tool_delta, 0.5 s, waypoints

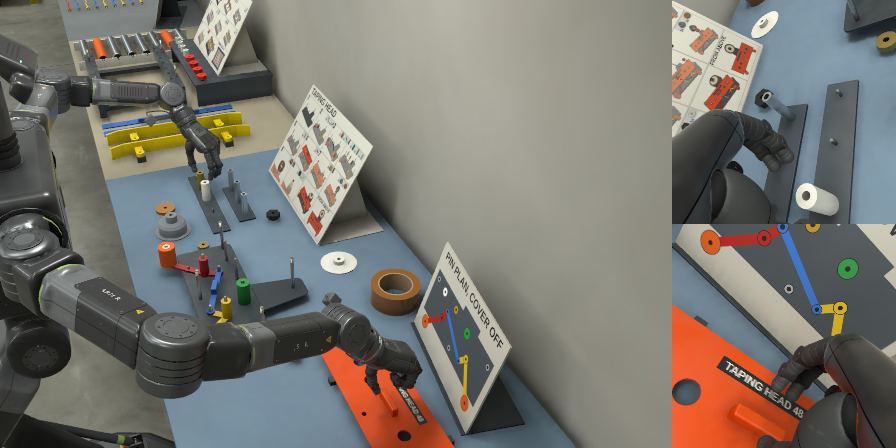R 108 989 915, 0 100 0, 93 0 38, 38, tips 15 20 124, 24 73 125, 6 73 125, -10 40 66, -21 39 60. L -365 966 1682, 0 100 0, -84 0 54, 50, tips 15 -14 124, 23 -79 125, 6 -79 126, -10 -41 66, -21 -39 60. Base. Camera 1063, 0 56 83, 100 -1 0

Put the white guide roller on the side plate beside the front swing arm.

R500500500500500500501t500500500i500500500m500500500r500500500l501500500 L500501535500500501483t500492500i500509500m500510500r500500500l500500500 B500500500
